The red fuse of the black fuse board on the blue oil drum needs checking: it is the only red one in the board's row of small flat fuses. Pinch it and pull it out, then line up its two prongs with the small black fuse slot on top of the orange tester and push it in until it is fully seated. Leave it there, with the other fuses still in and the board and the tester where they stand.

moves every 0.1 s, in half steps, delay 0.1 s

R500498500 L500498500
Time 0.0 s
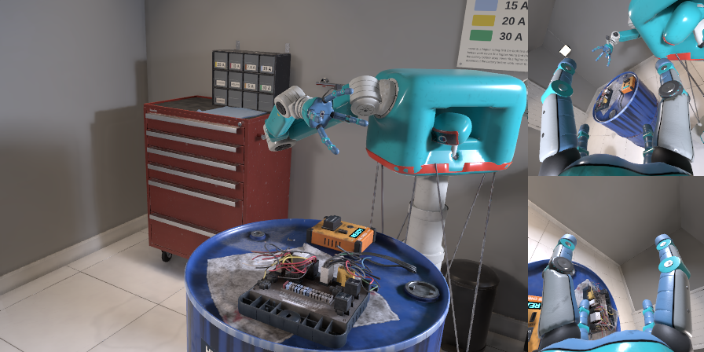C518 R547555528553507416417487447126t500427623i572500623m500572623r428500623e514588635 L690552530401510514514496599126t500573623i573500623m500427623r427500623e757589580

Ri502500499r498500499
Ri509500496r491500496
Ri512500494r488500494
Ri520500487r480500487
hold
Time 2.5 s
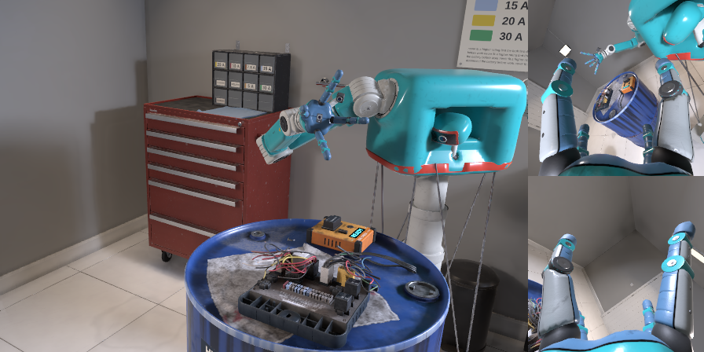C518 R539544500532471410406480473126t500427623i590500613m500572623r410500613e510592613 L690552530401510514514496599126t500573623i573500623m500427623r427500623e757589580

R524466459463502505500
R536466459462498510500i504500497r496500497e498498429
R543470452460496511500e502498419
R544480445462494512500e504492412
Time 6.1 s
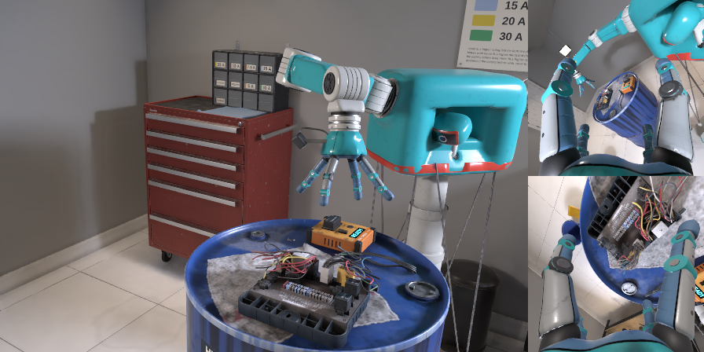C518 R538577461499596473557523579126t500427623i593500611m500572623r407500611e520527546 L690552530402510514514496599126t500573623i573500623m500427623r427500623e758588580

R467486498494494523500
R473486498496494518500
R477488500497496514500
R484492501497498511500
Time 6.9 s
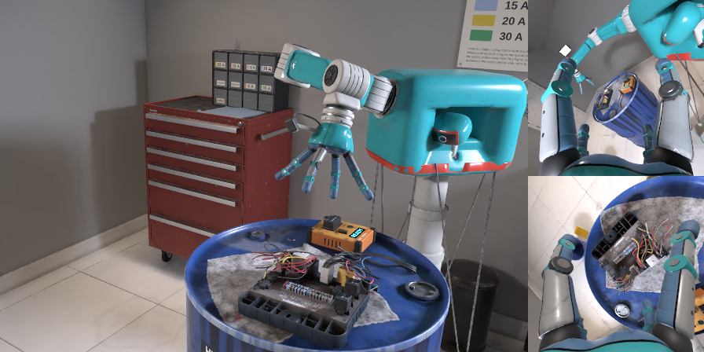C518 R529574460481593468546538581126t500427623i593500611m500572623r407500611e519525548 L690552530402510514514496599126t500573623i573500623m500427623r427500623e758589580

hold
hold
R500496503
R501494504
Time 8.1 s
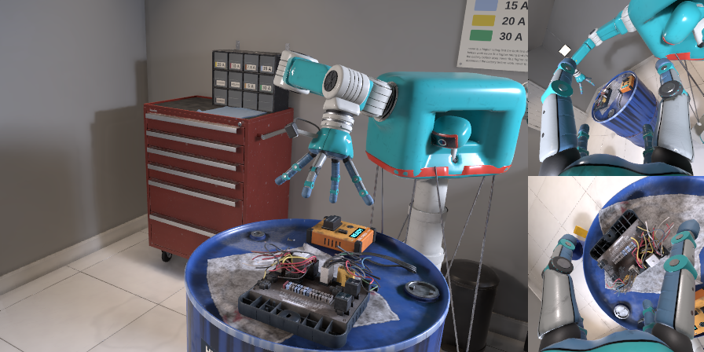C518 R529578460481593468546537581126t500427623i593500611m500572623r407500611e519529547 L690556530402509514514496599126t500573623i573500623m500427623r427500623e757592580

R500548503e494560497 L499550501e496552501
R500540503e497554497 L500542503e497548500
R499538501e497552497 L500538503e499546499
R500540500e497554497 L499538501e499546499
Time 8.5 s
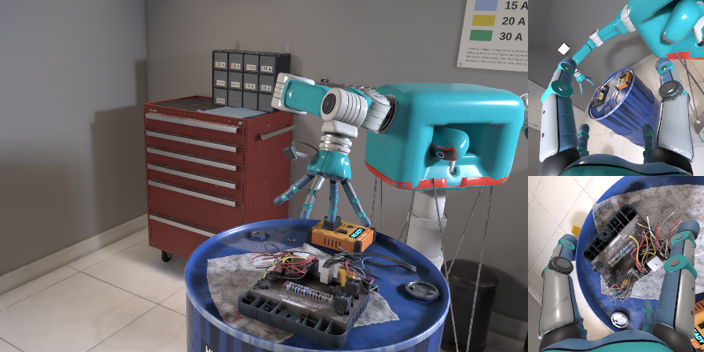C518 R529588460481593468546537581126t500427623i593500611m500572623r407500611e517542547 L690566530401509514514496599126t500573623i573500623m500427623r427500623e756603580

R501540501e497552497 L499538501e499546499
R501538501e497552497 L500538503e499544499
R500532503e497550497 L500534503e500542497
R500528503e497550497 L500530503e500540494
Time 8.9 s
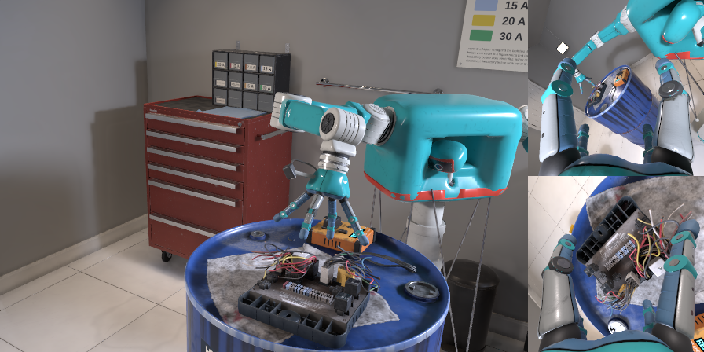C518 R529598460481593468546537581126t500427623i593500611m500572623r407500611e517553547 L690576530402510514514496599126t500573623i573500623m500427623r427500623e756613580

R501498501e500500500 L503498503
Re501502499
R499508499
hold
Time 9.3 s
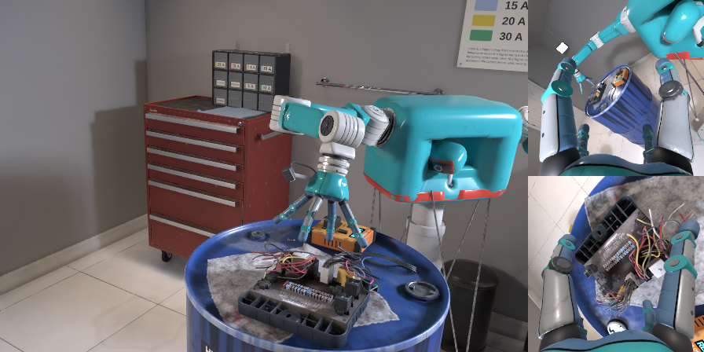C518 R529598460481593468546537581126t500427623i593500611m500572623r407500611e517555547 L690576530402510514514496599126t500573623i573500623m500427623r427500623e756614580

hold
L501498501
Le527480507
Le549460513
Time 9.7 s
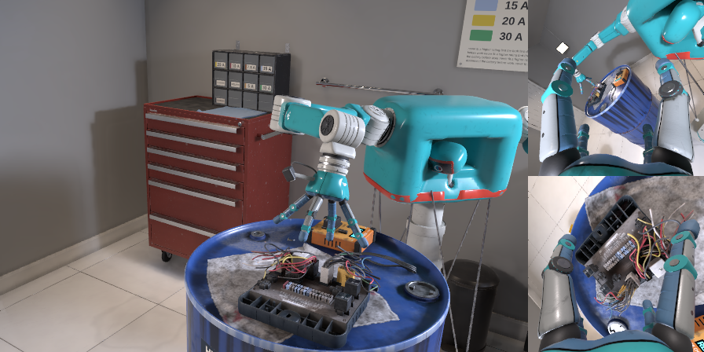C518 R529598460481593468546537581126t500427623i593500611m500572623r407500611e517555547 L690576530402509514514496599126t500573623i573500623m500427623r427500623e756614580

L500498503
hold
L500498503
hold
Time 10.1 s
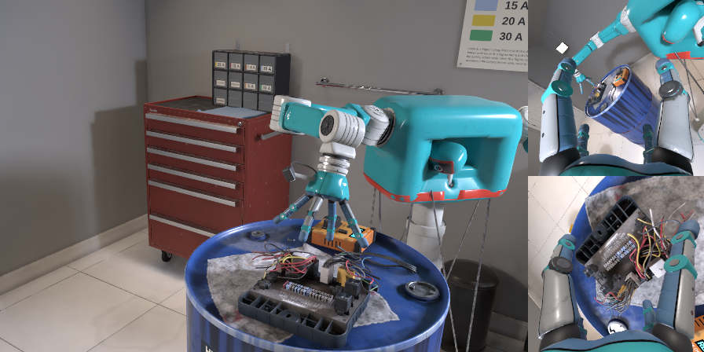C518 R529598460482593468546537581126t500427623i593500611m500572623r407500611e517555547 L690575530402510514514496599126t500573623i573500623m500427623r427500623e757612580

hold
R496516493509500494500t500503500m500498500
R493536484520500489500t500511500m500489500
R493546479526498486500t500512500m500488500
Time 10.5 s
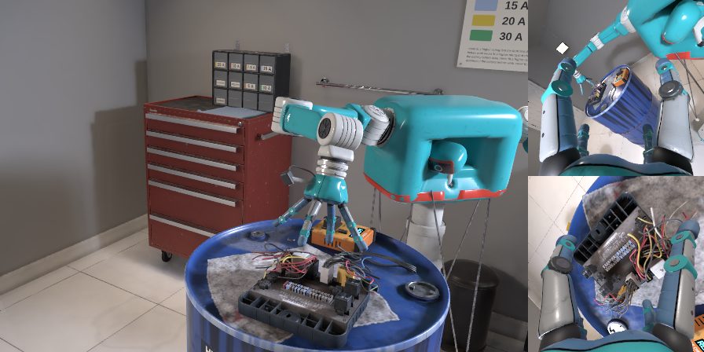C518 R529601459484595472547532582126t500430623i593500611m500571623r407500611e517556545 L690575530402510514514496599126t500573623i573500623m500427623r427500623e757612580

R493546479523498486500t500510499m500490499
R493546482523498486500t500507500m500490500
R493542484521500487500t500506500m500489500
R496524490513500493500t500505500m500488500
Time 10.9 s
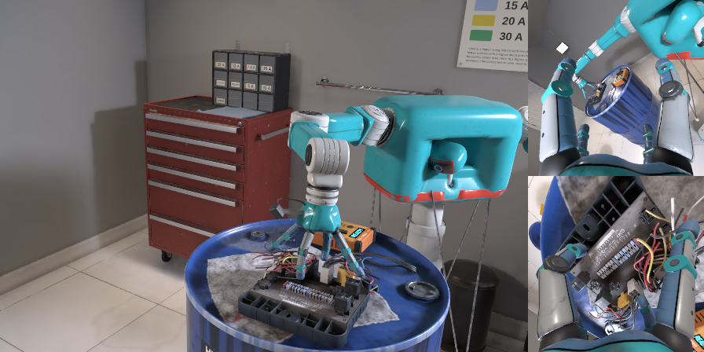C518 R527612454495599490548511587100t500443623i593500611m500556623r407500611e527562534 L690575530402510514514496599126t500573623i573500623m500427623r427500623e757613580

Rt500506500m500489500
Rt500507500m500488500
Rt500508500m500488500
Rt500507500m500488500
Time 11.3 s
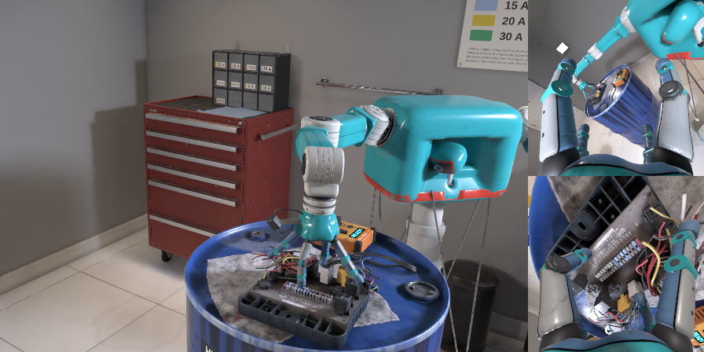C518 R527614454497600495548506588086t500451623i593500611m500551623r407500611e534565529 L690575530402510514514496599126t500573623i573500623m500427623r427500623e757613580

Rt500506500m500488500
Rt500506500m500488500
Rt500509500m500488500
Rt500512500m500488500
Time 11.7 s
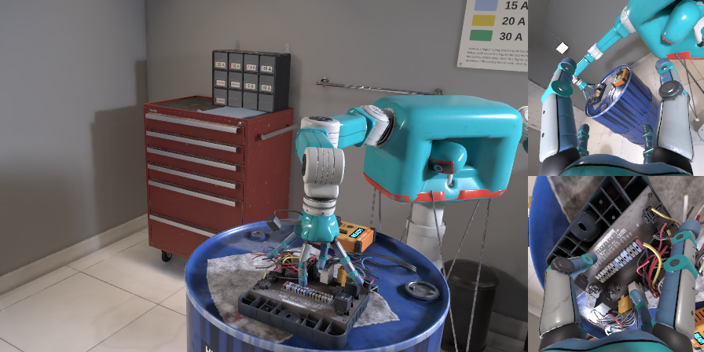C518 R527614453497600494548506587066t500459623i593500611m500539623r407500611e534565529 L690575530402510514514496599126t500573623i573500623m500427623r427500623e757613580

Rt500512500m500488500
Rt500512500m500489500
Rt500508498i502500498m500489497r498500498
Rt500502500i503500497m500499500r497500497
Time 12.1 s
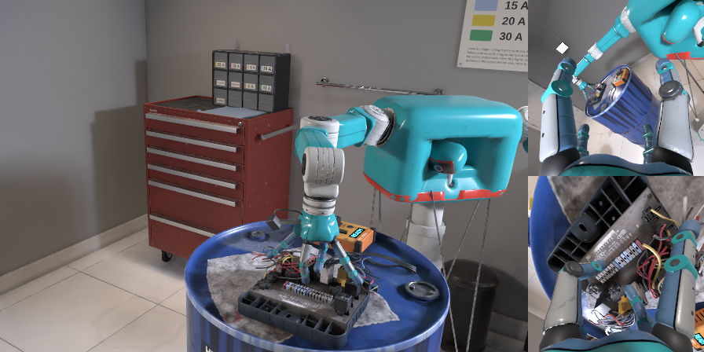C518 R527614453496600494548507587038t500474623i593500611m500525623r407500611e533565529 L690575530402510514514496599126t500573623i573500623m500427623r427500623e757613580

Rt500508497i502500498m500490496r498500498
Rt500519491i500500499m500476487r499500500 L492482497
Rt500504499i503500497m500494499r497500497 L475450486
Rt500493504i502500498m500510505 L461426477
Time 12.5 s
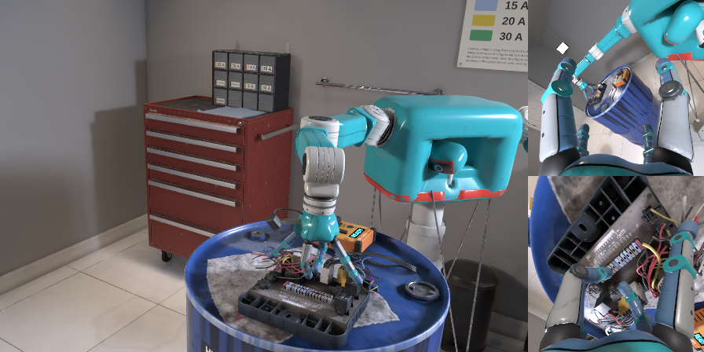C518 R527614454496600494548507587008t500488618i592500613m500509616r407500612e533565529 L689573529401509514514496599126t500573623i573500623m500427623r427500623e757612579

Ri502500498r497500497 L458420474
L459420476
Rm500504501 L461422477
Rt500499500 L469440483
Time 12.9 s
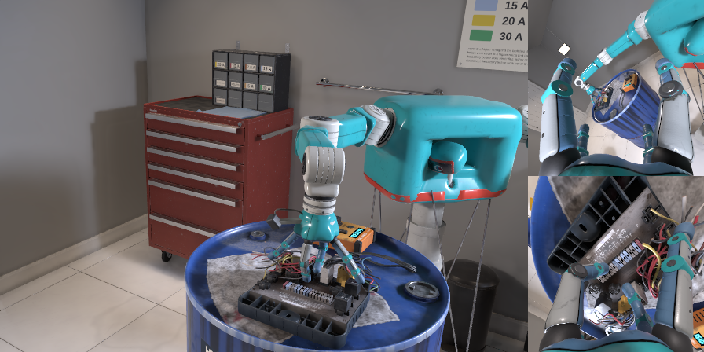C518 R527614454496600494548507587031t500478623i590500614m500522623r404500609e533565529 L680556523402510515515496599126t500573623i573500623m500427623r427500623e752601568

Ri504500497 L484470493
hold
hold
Ri503500497
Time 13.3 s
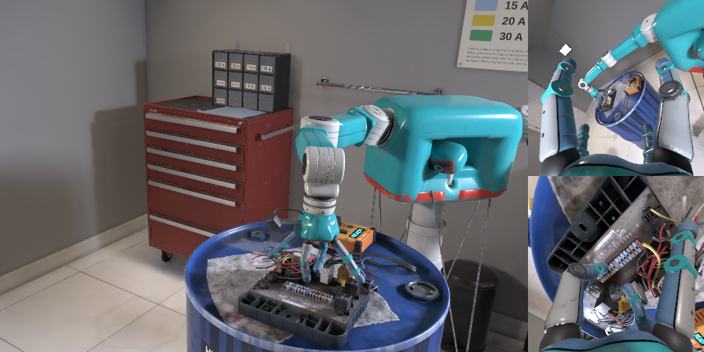C518 R527614454496600494548507587033t500477623i593500612m500523623r404500608e533565529 L677550521402510515514496599126t500573623i573500623m500427623r427500623e749595563

Ri503500497
Ri503500497 L500496503
hold
L499494504
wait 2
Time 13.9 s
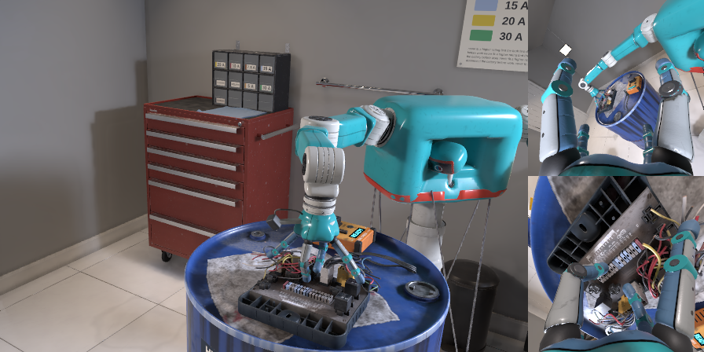C518 R527614453496600494548507587033t500477623i593500611m500523623r404500608e533565529 L676550522402509515514496599126t500573623i573500623m500427623r427500623e749595563

hold
R494514500504500499500t500504499i503500497m500496499
R490530501507502499500t500515493i501500499m500480490r502500502
R493532501508502500500t500504498i503500497m500495498r500500501
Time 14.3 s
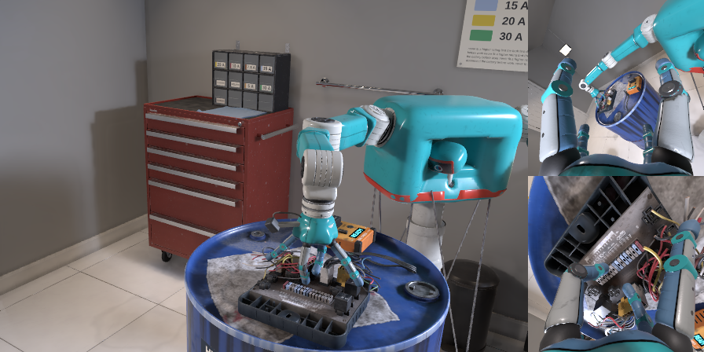C518 R526617453497600496549505587028t500479623i593500611m500521622r404500608e535565528 L676550522402509515514496599126t500573623i573500623m500427623r427500623e749594563

R494526503507500501500t500513493i501500499m500481490r503500502 L500498503
R499520504t500494504i504500497m500507505r499500500
R499514504t500503499i502500498m500494498r501500500
R499506504500500500500t500492505i503500498m500512506r498500498
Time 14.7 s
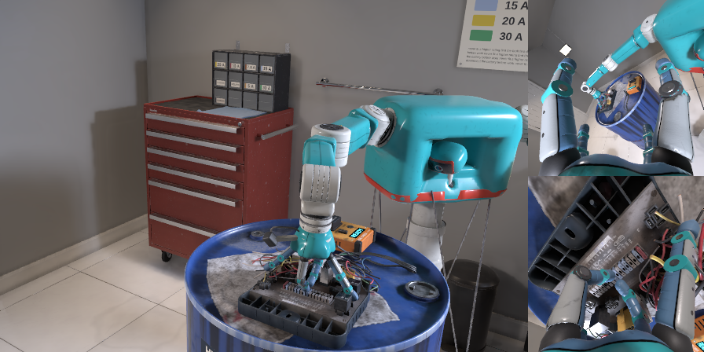C518 R525622454496600500549502587010t500487620i594500611m500510619r407500611e539569525 L677550522402509515514496599126t500573623i573500623m500427623r427500623e749595564

R501500504i504500496r497500497
R506500509501500499500t500494503m500512505r497500497
R506500514503500497500m500507503
R507496518503500497500m500502501
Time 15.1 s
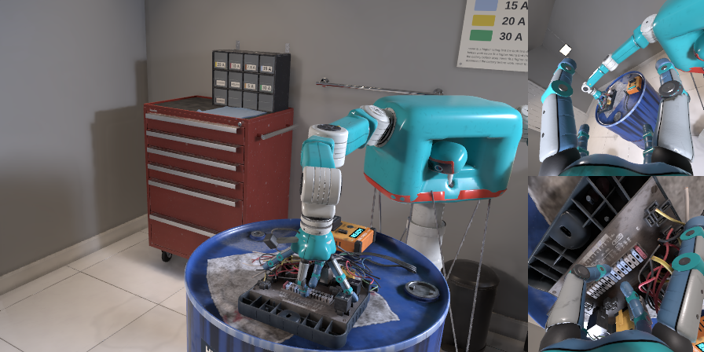C518 R526623455497600501548501588025t500480624i597500607m500519623r408500612e538569526 L677550522402509515514496599126t500573623i573500623m500427623r427500623e749595564

R510496521506502497500r494500495
R511496523507502496500m500499500
R514496523509500494500t500502499i499500501r497500497
R511496523509500494500t500503499r498500498
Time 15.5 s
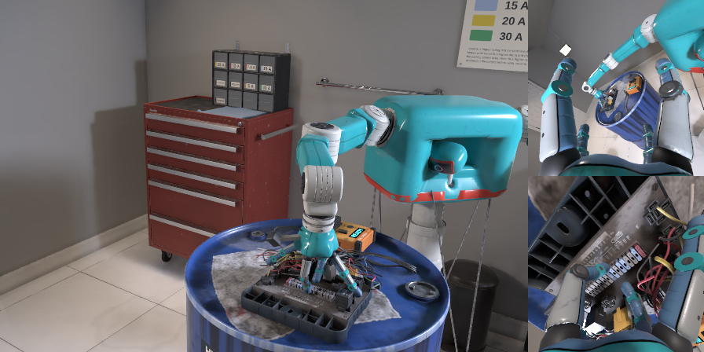C518 R528623459499600506549496587028t500478624i598500606m500520623r404500609e534569529 L676550522402509515514496599126t500573623i573500623m500427623r427500623e749595564

R513496521509500494500i498500502
R511496520509500494500t500504499r498500498
R508496517509500494500i498500502r497500497
R506496511t500504499i498500502
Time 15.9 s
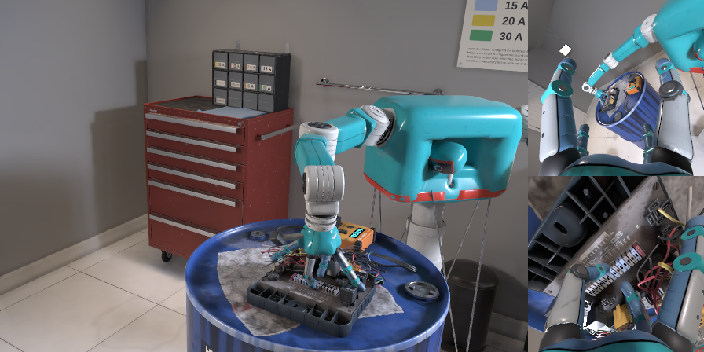C518 R531623463502599511548489587027t500479624i597500607m500519623r406500610e533569530 L676550522402509515514496599126t500573623i573500623m500427623r427500623e749595564

Rt500503498
Rt500503498r498500498
hold
R500498503501500499500t500501500m500496500
R503498506503500497500t500506498i498500502m500490496r499500499
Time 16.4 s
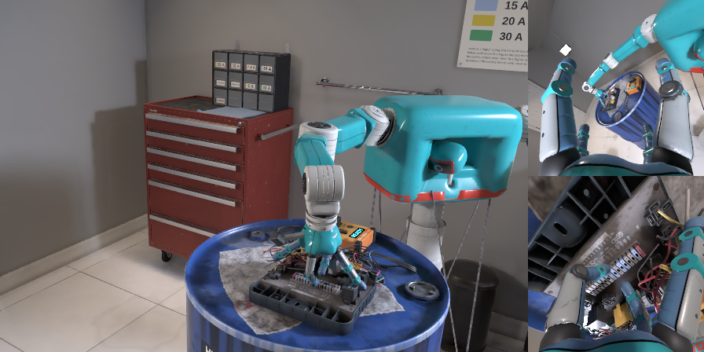C518 R531622464503599514548487587025t500481623i596500608m500519623r406500611e533569530 L676550522402509515514496599126t500573623i573500623m500427623r427500623e749595564

R504498507506500494500i497500503
R503496506509496494500t500507497r500500499
R500494503507490496500t500505498i498500502m500497499
R489492497500484500500r499500499
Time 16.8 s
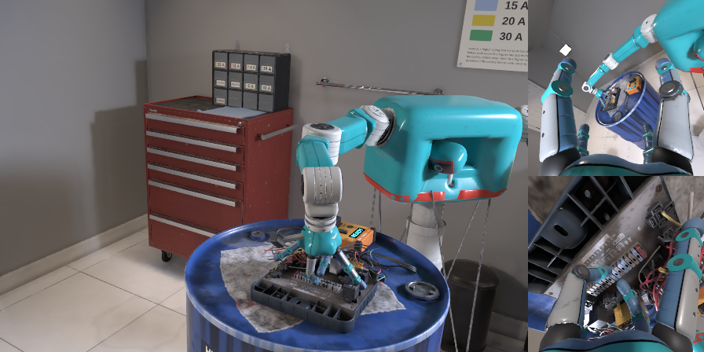C518 R532622465506598518547481586013t500484622i595500610m500510620r407500612e535569528 L676550522402509515514496599126t500573623i573500623m500427623r427500623e749595564

R476494496494480503500t500503499m500498499
R469494500496486501500t500503499i499500501m500496498r498500498
R466496508497492500500t500503499m500495498r498500499
R467498515500498500500t500498502i502500498m500502502r494500495
